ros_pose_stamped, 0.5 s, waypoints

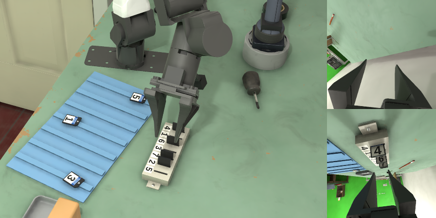R 324 -188 61, 73 -17 -67, 21 98 -1, 34. L 305 244 119, 60 -15 -78, -35 83 -43, 75. Camera 984 -139 801, -70 -6 -71, -12 99 3
right_pose: {position: {x: 0.3245, y: -0.1881, z: 0.0605}, orientation: {x: 0.094, y: 0.908, z: -0.050, w: 0.405}}
right_gripper: {position: 0.0336}
left_pose: {position: {x: 0.3050, y: 0.2444, z: 0.1191}, orientation: {x: -0.244, y: 0.912, z: -0.158, w: 0.289}}
left_gripper: {position: 0.0750}

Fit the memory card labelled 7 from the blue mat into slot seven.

right_pose: {position: {x: 0.3101, y: -0.1916, z: 0.1188}, orientation: {x: 0.098, y: 0.901, z: -0.035, w: 0.421}}
left_pose: {position: {x: 0.3049, y: 0.2444, z: 0.1191}, orientation: {x: -0.244, y: 0.912, z: -0.158, w: 0.289}}
